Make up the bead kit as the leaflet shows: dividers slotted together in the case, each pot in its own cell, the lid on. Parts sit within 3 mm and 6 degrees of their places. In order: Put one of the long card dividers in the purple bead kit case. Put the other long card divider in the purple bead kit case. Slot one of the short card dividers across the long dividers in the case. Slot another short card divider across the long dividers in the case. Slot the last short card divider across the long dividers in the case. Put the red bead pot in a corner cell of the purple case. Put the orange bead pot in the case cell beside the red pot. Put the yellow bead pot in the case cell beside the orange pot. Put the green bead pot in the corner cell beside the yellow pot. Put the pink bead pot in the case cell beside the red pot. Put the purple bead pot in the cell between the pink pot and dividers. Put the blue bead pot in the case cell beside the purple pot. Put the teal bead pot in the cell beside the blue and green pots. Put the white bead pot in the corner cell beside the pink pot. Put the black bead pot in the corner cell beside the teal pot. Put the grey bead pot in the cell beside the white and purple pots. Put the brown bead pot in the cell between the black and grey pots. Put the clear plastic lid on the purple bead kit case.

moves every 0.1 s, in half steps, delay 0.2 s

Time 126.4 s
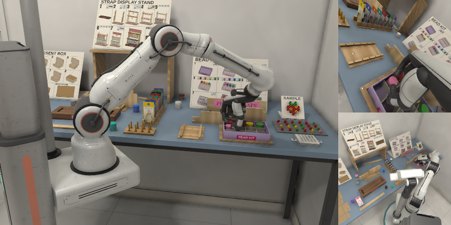C520 R570629560494600504464494593017t524539654i525591657m509563592r486560582l469558574e498529504

R498486499m500500507r499500505l500500504
R498464499m500500505
R487446502500494500500r500500503l500500502
R466440506500486500500l501500502
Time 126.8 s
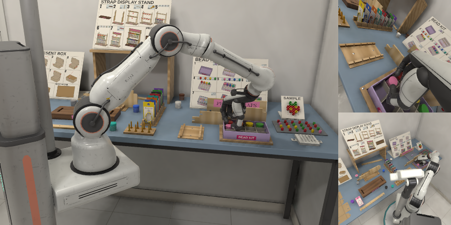C520 R570627560494600504464494593017t524540654i524593656m509562603r486559589l469557580e497527504

R439446513500480500500r500499502
R414456519500478500500r500499502l501499501
R399466521499476502500l500499501
R394474521499474502500r500499502l500499501
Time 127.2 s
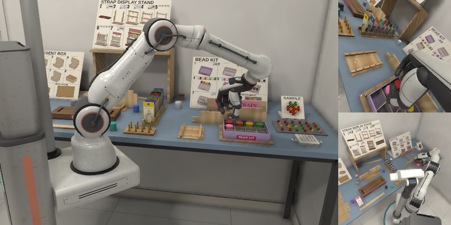C520 R561615562495600504454494589017t524540654i524593656m509562605r486558592l469557582e488520504

R392480522499474502500l501499501
R392484522501474503500l501499501
R393484523500474504500
R393486523498476503500
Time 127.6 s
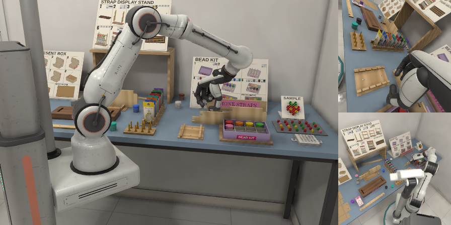C520 R538610567496600502438495579017t524540654i524593656m509562605r486557594l470556584e474512505

R392488522499476502500
R390488521501474503500
R390488521501474503500
R394488521501476503500
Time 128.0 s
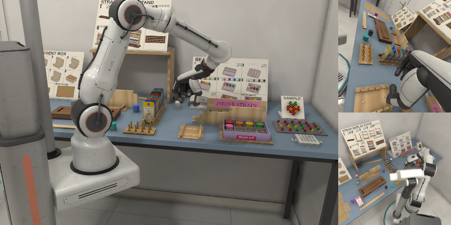C520 R515607572495600501425496566017t524540654i524593656m509562605r486557594l470555584e462507504

R392490522501474503500
R392492522501474503500
R392492522501476503500
R390492521501476503500
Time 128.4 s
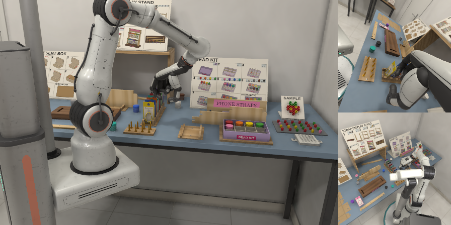C520 R492605577495600500413496550017t524540654i524593656m509562605r486557594l470555584e452504502

R390492521501474503500
R393494523501474503500
R392496522500476504500
R392496522502476504500
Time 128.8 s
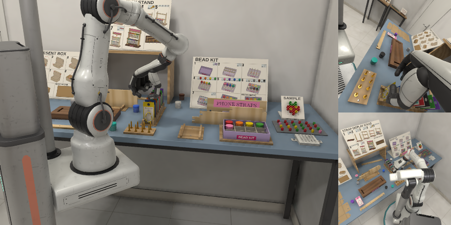C520 R469604582496600499405496532017t524540654i524593656m509562605r486557594l470555584e445503500

R390496521502474504500
R390498521501474503500
R392500522501476503500
R392502522502476504500
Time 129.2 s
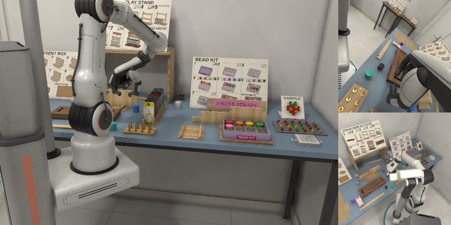C520 R445603587496600498401496514017t524540654i524593656m509562605r486557594l470555584e442503501

R393502520502476504500
R393502520502476504500
R394502521502476504500
R392504522502474504500
